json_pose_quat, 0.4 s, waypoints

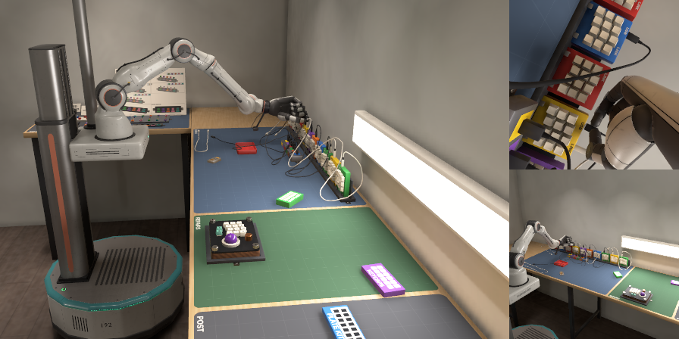R 931 102 125, 69 -69 -21, 71 70 4, 0, tips 20 53 156, 27 77 156, 9 65 89, -14 61 79, -31 60 72. Base. Camera 420 -1955 659, 12 93 -35, 99 -12 1
{"arm": {"position": [0.931, 0.102, 0.125], "rotation": [0.586, 0.313, 0.712, -0.230], "gripper": 0.000, "thumb": [0.020, 0.053, 0.156], "index": [0.027, 0.077, 0.156], "middle": [0.009, 0.065, 0.089], "ring": [-0.014, 0.061, 0.079], "little": [-0.031, 0.060, 0.072]}, "base": [0.000, 0.000, 0.000]}

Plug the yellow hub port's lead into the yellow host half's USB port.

{"arm": {"position": [0.928, 0.100, 0.115], "rotation": [0.578, 0.309, 0.719, -0.233], "thumb": [0.029, 0.084, 0.135], "index": [0.032, 0.051, 0.138], "middle": [0.009, 0.064, 0.089], "ring": [-0.014, 0.062, 0.079]}}
